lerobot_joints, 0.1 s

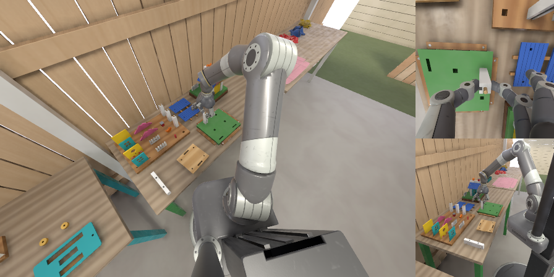R joints 20 39 29 99 -36 52 -28, 640 29 115, 6 4 -100, 84 55 7, 16, tips 0 -21 175, 30 95 176, 0 19 177, -30 95 176. Torso joints 798. Base. Camera 8 143 813, 53 -11 -84, -20 -98 0
{"j1.pos": 19.6, "j2.pos": 38.5, "j3.pos": 28.5, "j4.pos": 99.1, "j5.pos": -35.9, "j6.pos": 51.9, "j7.pos": -28.2, "grip.pos": 11, "thumb_x.pos": 0.0, "thumb_y.pos": -20.7, "thumb_z.pos": 174.5, "index_x.pos": 30.3, "index_y.pos": 94.9, "index_z.pos": 176.1, "middle_x.pos": 0.0, "middle_y.pos": 19.1, "middle_z.pos": 176.6, "ring_x.pos": -30.3, "ring_y.pos": 94.9, "ring_z.pos": 176.1, "t1.pos": 797.8, "forward.pos": 0.0, "left.pos": 0.0, "turn_left.pos": 0.0}

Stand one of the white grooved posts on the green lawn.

{"j1.pos": 19.5, "j2.pos": 38.7, "j3.pos": 28.4, "j4.pos": 99.1, "j5.pos": -35.9, "j6.pos": 51.8, "j7.pos": -28.1, "grip.pos": 2, "thumb_x.pos": 0.0, "thumb_y.pos": -19.6, "thumb_z.pos": 174.5, "index_x.pos": 30.3, "index_y.pos": 95.7, "index_z.pos": 175.9, "middle_x.pos": 0.0, "middle_y.pos": 18.1, "middle_z.pos": 176.6, "ring_x.pos": -30.3, "ring_y.pos": 95.7, "ring_z.pos": 175.9, "t1.pos": 797.7, "forward.pos": 0.0, "left.pos": 0.0, "turn_left.pos": 0.0}
